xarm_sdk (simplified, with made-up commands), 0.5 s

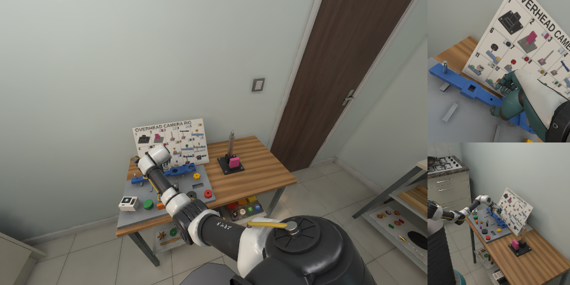R 671 -210 98, 2 4 -100, 92 -39 0, 42, tips 15 18 124, 21 76 126, 4 75 125, -13 76 122, -27 78 109. Base. Head -41 36. Camera 74 -60 710, 59 -53 -61, -66 -75 2
arm.set_servo_cartesian([670.9, -209.9, 97.6, 179.8, -2.8, 67.1])
arm.set_gripper_position(375)
arm.move_thumb(14.6, 18.2, 124.0)
arm.move_index(20.9, 75.7, 125.7)
arm.move_middle(3.6, 75.3, 125.3)
arm.move_ring(-12.6, 75.8, 122.0)
arm.move_little(-27.5, 78.2, 109.4)
base.move(0.0, 0.0, 0.0)
head.move(-41.1, 36.0)

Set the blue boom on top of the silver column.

arm.set_servo_cartesian([673.5, -201.9, 84.8, 179.8, -4.7, 66.6])
arm.set_gripper_position(376)
arm.move_thumb(14.5, 17.4, 123.8)
arm.move_index(20.8, 75.6, 125.7)
arm.move_middle(3.6, 76.0, 124.5)
arm.move_ring(-12.5, 75.9, 121.9)
arm.move_little(-27.6, 78.3, 109.4)
base.move(-0.1, -0.1, 0.0)
head.move(-41.0, 36.1)
